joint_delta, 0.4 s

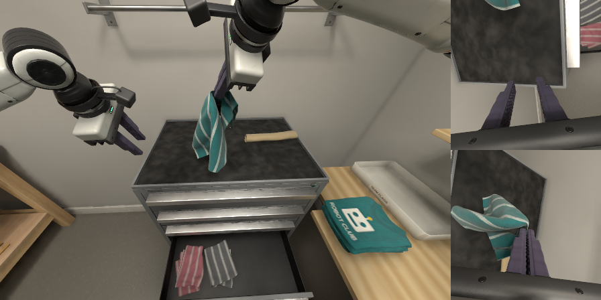R joints 116 26 -82 99 81 -78 -19, 549 -11 1249, 64 27 -72, 75 1 67, 2. L joints 92 53 -71 110 79 -94 -34, 522 236 1107, 42 -3 -91, -91 -2 -42, 39. Torso joints 402. Base. Head -3 40. Camera 155 -4 1381, 77 -4 -64, -5 -100 0

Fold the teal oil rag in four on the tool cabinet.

R468493479504468515518501 B500500500
